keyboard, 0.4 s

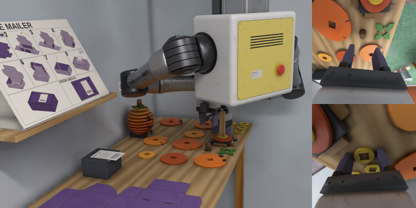R 300 580 1689, 0 100 0, -68 0 73, 64. L 208 460 1483, 0 100 0, 81 0 -58, 48. Base. Camera 592, -1 24 97, 100 5 0

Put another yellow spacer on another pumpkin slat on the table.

R> x18
